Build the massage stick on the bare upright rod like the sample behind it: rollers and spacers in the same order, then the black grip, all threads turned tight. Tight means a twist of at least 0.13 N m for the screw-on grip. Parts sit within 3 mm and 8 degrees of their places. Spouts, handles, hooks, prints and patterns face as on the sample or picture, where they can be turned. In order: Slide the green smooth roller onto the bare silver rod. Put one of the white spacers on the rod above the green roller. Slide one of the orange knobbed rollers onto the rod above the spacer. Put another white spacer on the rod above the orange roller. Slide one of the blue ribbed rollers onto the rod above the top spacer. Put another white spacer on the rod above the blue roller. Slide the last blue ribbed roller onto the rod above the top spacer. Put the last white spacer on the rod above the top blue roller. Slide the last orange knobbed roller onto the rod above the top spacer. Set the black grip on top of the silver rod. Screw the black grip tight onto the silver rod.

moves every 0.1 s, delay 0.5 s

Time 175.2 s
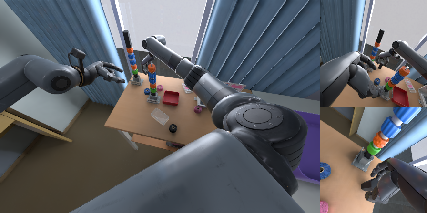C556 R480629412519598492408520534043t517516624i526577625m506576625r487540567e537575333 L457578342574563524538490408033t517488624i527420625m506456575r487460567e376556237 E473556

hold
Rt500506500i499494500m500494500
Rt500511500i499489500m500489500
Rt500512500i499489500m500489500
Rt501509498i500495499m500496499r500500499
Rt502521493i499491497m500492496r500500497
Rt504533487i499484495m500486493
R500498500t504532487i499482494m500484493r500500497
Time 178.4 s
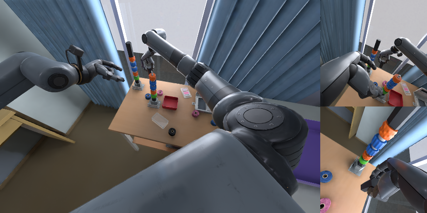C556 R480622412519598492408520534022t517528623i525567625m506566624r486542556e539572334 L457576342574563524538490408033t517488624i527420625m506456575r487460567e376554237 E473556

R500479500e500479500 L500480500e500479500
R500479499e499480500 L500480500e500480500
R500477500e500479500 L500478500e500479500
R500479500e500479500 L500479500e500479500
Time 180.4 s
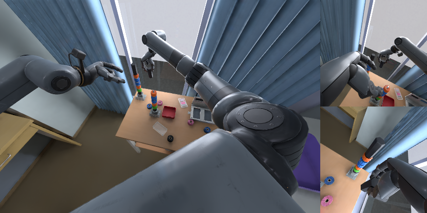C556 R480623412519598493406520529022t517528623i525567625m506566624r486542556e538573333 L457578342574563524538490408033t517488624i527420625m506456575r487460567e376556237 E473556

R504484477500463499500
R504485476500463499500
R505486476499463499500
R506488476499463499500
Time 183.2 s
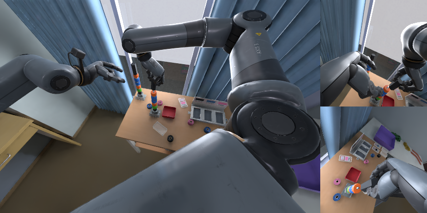C556 R491600358480598507591521465022t518528623i525567625m506566624r486542556e559536335 L457578342574563524538490408033t517488624i527420625m506456575r487460567e376556237 E473556

R498506503501500498500e492497501
R500506500t502520494m500489495e495501501
R500506500e499501500
R500505500
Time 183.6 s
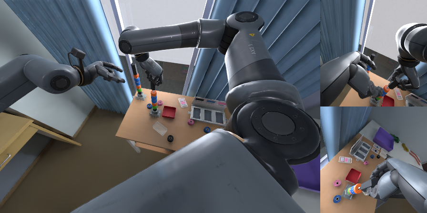C556 R489602360485599507592517464022t518528623i525567625m506566624r486542556e555537336 L457578342574563524538490408033t517488624i527420625m506456575r487460567e376556237 E473556

R500505500
R500506500
R500506499
R500504499
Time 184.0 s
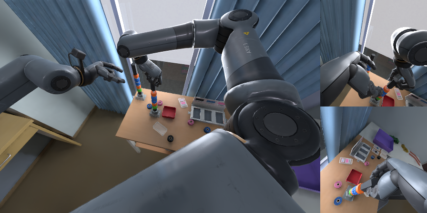C556 R489605361487599508592515464022t517528623i525567625m506566624r486542556e552536337 L457578342574563524538490408033t517488624i527420625m506456575r487460567e376555237 E473556

hold
hold
hold
hold
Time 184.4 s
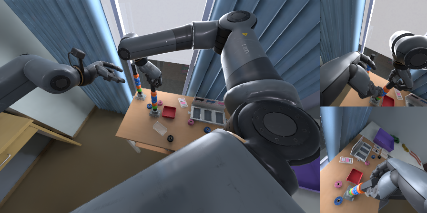C556 R489608361487599508592515464022t517528623i525567625m506566624r486542556e551537337 L457578342574563524538490408033t517488624i527420625m506456575r487460567e376556237 E473556

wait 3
R499500500500506500500
R499500499500515500500
R499500499500527501500
R499500500500538501500
R498500500500546500500e501499500
R498500500500550500500
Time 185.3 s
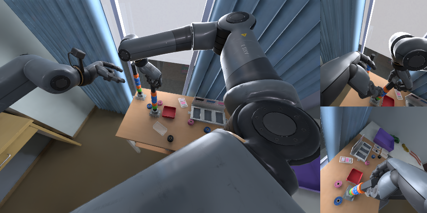C556 R488608361487599508592515463022t517527623i525567625m506566624r486542556e551537337 L457578342574563524538490408033t517488624i527420625m506456575r487460567e376556237 E473556

R498500501500552501500
R499500501500553501500t502521494i499487496e519498497
R499500501500553500500
R499500502500553500500
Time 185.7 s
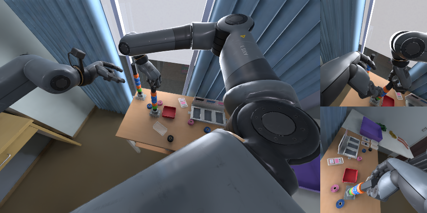C556 R488608361492599512565515426022t517527623i525567625m506566624r486542556e551538337 L457578342574563524538490408033t517488624i527420625m506456575r487460567e376555237 E473556

R499500502500553501500e531493490
R500500502500552501500
R500500502500552500500
R501500502500552500500e527485485
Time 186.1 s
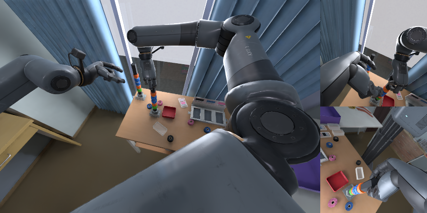C556 R488609361502599514503514401022t517527623i525567625m506566624r486542556e556538336 L457578342574563524538490408033t517488624i527420625m506456575r487460567e376556237 E473556

R501500502501550500500
R502500501501549500500
R501500500500546501500
R501500501500543501500
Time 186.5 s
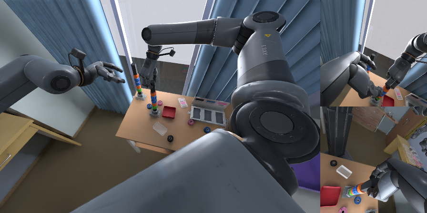C556 R487609362512599507425514436022t516527623i525566624m506566624r486542556e571535331 L457578342574563524538490408033t517488624i527420625m506456575r487460567e376556237 E473556

R502500501500542500500t504521494i499488496m500490496
R502500500500543500500
R501500499500545500500
R501500499500548500500
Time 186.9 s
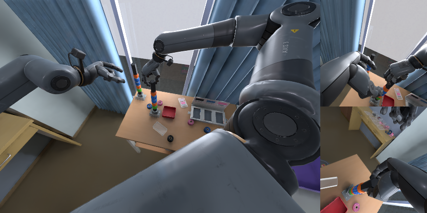C556 R488609363515599498401515496022t516527623i525566624m506566624r486542556e579530326 L457578342574563524538490408033t517488624i527420625m506456575r487460567e376556237 E473556

R502500500500552500500
R502500500500553500500
R501500499500553500500
R501500499500553500500
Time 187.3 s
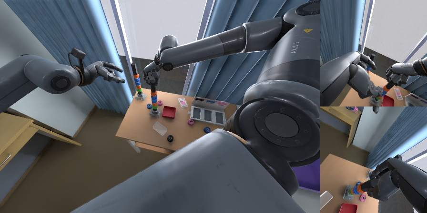C556 R488609363509599489424514563022t516527623i525566624m506566624r486542556e584529323 L457578342574563524538490408033t517488624i527420625m506456575r487460567e376556237 E473556

R501500499500553500500
R501500498500548500500
R500500498500540499500e472501511
R500500498499530499500e477495507
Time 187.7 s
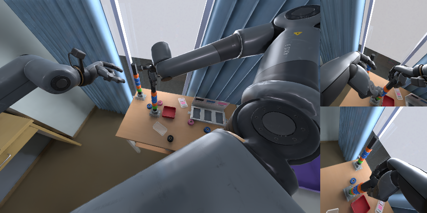C556 R489609362500599485480514597022t516527623i525566624m506566624r486542556e580531326 L457578342574563524538490408033t517488624i527420625m506456575r487460567e376556237 E473556

R500500498499520500500
R501500499500510500500
hold
Rt505521494
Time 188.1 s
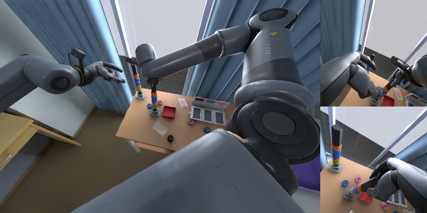C556 R489609362488599491558515580022t516527623i525566624m506566624r486542556e566534333 L457578342574563524538490408033t517488624i527420625m506456575r487460567e376556237 E473556

hold
Rt503517495i499490497m500492497
R500500500500501500500t500507499i500496499m500497499
Rt499500500i500501500m500501500
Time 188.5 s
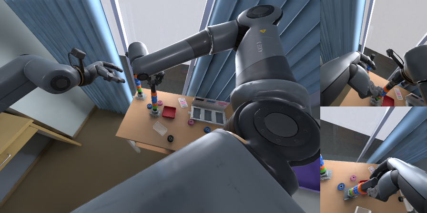C556 R489609361486599494577515562022t516527623i525566624m506566624r486542556e563533334 L457578342574563524538490408033t517488624i527420625m506456575r487460567e376556237 E473556

Rt499499500m500502500
Rt500498500i500501500m500502500
Rt500498500i500502500m500502500
Rt500495500i500505500m500505500r500500501
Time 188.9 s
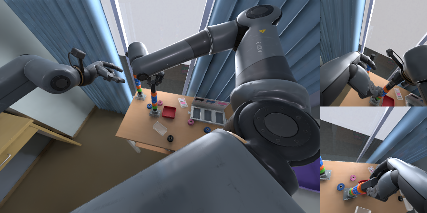C556 R489609361487599493577515563022t517527623i525566624m506566624r486542556e562533334 L457578342574563524538490408033t517488624i527420625m506456575r487460567e376556237 E473556

Rt500493500i501507500m500507500r500499505
Rm500506500r500498507
Rt500497500r500498507
Rm500502500r500499505
Rr500500503
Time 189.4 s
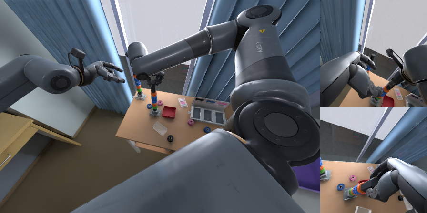C556 R489609362486599494577515562028t517524624i525569625m506568624r486542556e562533334 L457578342574563524538490408033t517488624i527420625m506456575r487460567e376556237 E473556

R500500500500499500500r500500502
R500500500499494500500
R500500500499487500500
R500500501500477500500
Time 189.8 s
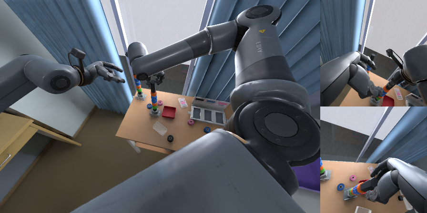C556 R489609361486599494577515562041t517518624i526575625m506575624r487540563e562533334 L457578342574563524538490408033t517488624i527420625m506456575r487460567e376556237 E473556

R500500501500466500500e520495492
R500500501499457500500
R499499502499452500500
R499500501500451500500
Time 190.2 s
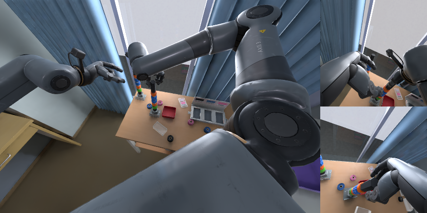C556 R489609362487599492575515565042t516517624i526576625m506576624r487540566e563533334 L457578342574563524538490408033t517488624i527420625m506456575r487460567e376556237 E473556

R498500501500451501500e523497486
R497500500499450500500
R497499500499450500500
R498500500499451500500
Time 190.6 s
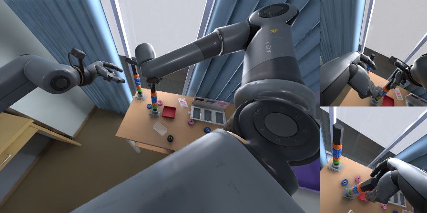C556 R489609362494599486528516595042t516517624i526576625m506576624r487540566e574532329 L457578342574563524538490408033t517488624i527420625m506456575r487460567e376556237 E473556

R498500500500453500500
R498499499500454500500e497494500
R499499499500454500500
R499499499500454499500
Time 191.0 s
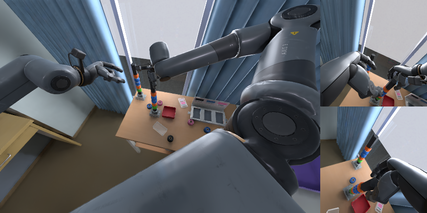C556 R488609362506599485456516588042t516517624i526576625m506576624r487540566e582531324 L457578342574563524538490408033t517488624i527420625m506456575r487460567e376556237 E473556

R499500498500453499500
R499501497500452499500
R500500497500451499500e480508513
R501500497500450499500
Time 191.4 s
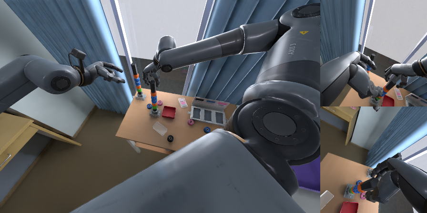C556 R488609362515599492409517538042t516517624i526576625m506576624r487540566e581529324 L457578342574563524538490408033t517488624i527420625m506456575r487460567e376556237 E473556

R501500498501450500500
R501501498501450500500e476508511 L500500499
R502500499501450499500
R502500499501450499500
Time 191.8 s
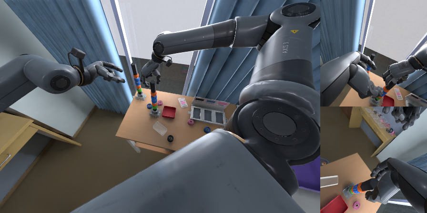C556 R488609362517598505406518470042t516517624i526576625m506576624r487540566e574532329 L457578342574563524538490408033t517488624i527420625m506456575r487460567e376555237 E473556

R503500499501450499500e478505507
R503500500501450499500
R503500501501450500500e483500504
R502500501501451500500
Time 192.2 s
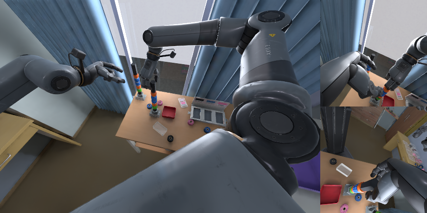C556 R488609361509598516452518414042t516517624i526576625m506576624r487540566e564536334 L457578342574563524538490408033t517488624i527420625m506456575r487460567e376556237 E473556

R502500501501450500500
R502500501501454500500e495499501
R501500502501460500500
R501500502500469500500
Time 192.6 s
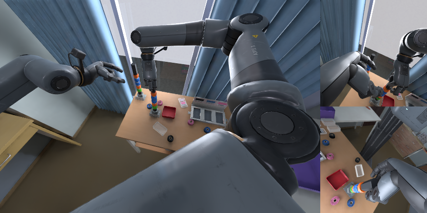C556 R489609361495598519523520405042t516517624i526576625m506576624r487540566e557538336 L457578342574563524538490408033t517488624i527420625m506456575r487460567e376556237 E473556

R500500501500478500500
R500500500500487500500
R500500500500495500500
hold
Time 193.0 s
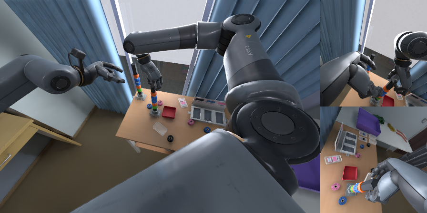C556 R489609362483598512580521443042t516517624i526576625m506576624r487540566e555537337 L457578342574563524538490408033t517488624i527420625m506456575r487460567e376556237 E473556

hold
Rt500503500i500497500m500498500
Rt500509500i499492500m500492500
Rt500511500i499489500m500489500
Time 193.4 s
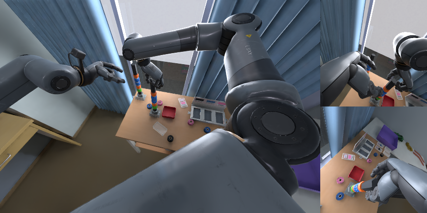C556 R489609362480598507592521468042t516517624i526576625m506576624r487540566e555538337 L457578342574563524538490408033t517488624i527420625m506456575r487460567e376556237 E473556

Rt501504500i500498500m500499500
Rt502516496i499493498m500494498r500500498
Rt503530489i499486495m500488495r500500497
Rt504536484i498480493m500483493r500500497
R500500499500506500500t504534485r500500497
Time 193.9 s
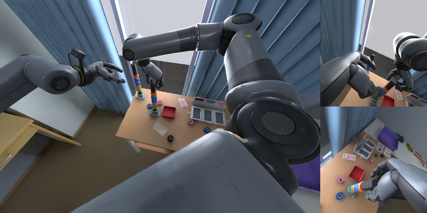C556 R489609362480598506593521468031t516523624i526570625m506571624r487540566e555538337 L457578342574563524538490408033t517488624i527420625m506456575r487460567e376556237 E473556

R500500499500514501500t505534485i498479493m500482493r500500497e499498500
R500500499501525501500t505533486i498480494r500500497
R500500499501535501500t505531487i498481494m500484494r500500497
R499500499500543501500t505529489i499483495m500485495e502501500
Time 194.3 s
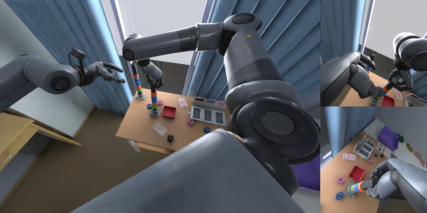C556 R489609362480598506593521468023t517528623i525568624m506568624r487540565e555538337 L457578342574563524538490408033t517488624i527420625m506456575r487460567e376556237 E473556

R499500499500548500500t504526490i499485495m500487495r500501498
R499500499500549500500t504524491i499486496m500488496r500501498
R499500499500549501500t503523492i499487496m500489496e514498497
R498500499500549501500t503522493r500501499
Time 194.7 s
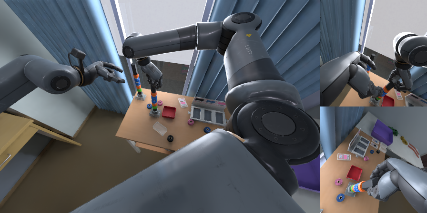C556 R489609362482598511584521450022t516529623i525567624m506568624r487540561e555537337 L457578342574563524538490408033t517488624i527420625m506456575r487460567e376556237 E473556

R498500499500549501500e519493494
R498500500501549500500
R499500501501550500500
R499500501500549501500t504524491r500501499
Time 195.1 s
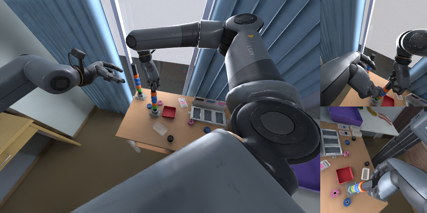C556 R489609361493598520532521408023t516528623i525567624m506568624r487541558e557538336 L457578342574563524538490408033t517488624i527420625m506456575r487460567e376556237 E473556

R499500501500550501500t504526491i499487496m500489496e522490489
R499500501500550500500
R499500501500549500500t504528490i499485496m500487496
R499500501501550500500
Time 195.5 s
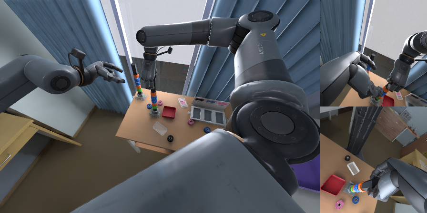C556 R488609361510598519453521414023t516528623i525567624m506567624r487542557e567535333 L457578342574563524538490408033t517488624i527420625m506456575r487460567e376556237 E473556

R500500502501550500500
R500500501500548500500t504527491i499486496m500488496
R500500501500547500500t504525492i499487496m500489496e505496496
R501500502500548500500t504524492
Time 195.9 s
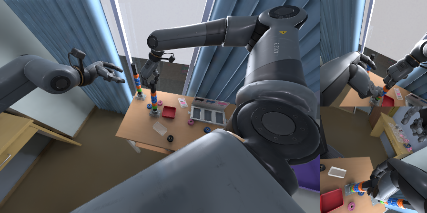C556 R488609362519598508410521461023t516528623i525567624m506568624r486543556e574532329 L457578342574563524538490408033t517488624i527420625m506456575r487460567e376556237 E473556

R501500502500549500500t504523492i499488496m500490496
R501500501500550500500t504522493i499489497
R501500501500550500500m500491497e487501508
R501500501500550500500i499488497m500490497
